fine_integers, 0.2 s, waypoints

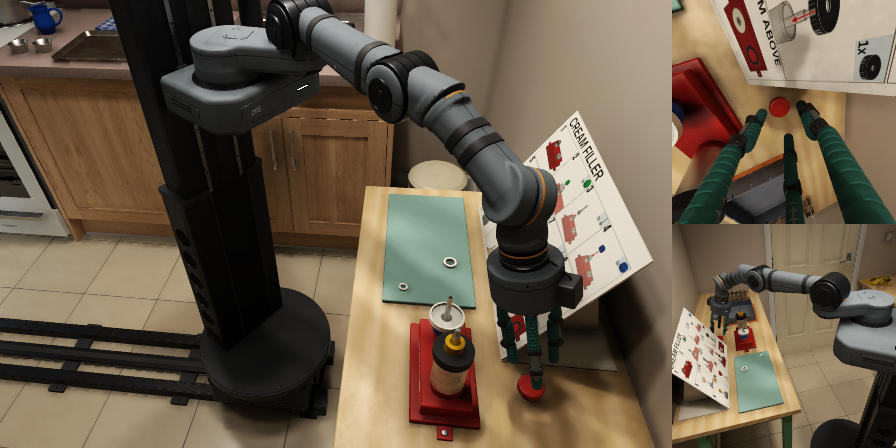R 794 -50 941, 31 0 -95, 47 87 15, 54. Base. Camera 863 -567 1615, -51 55 -66, 75 66 -2
79379,-4967,94097,7295,27361,1131,5388,0,0,0

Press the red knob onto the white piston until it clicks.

79379,-4967,92397,7291,27354,1135,5385,-4,1,2
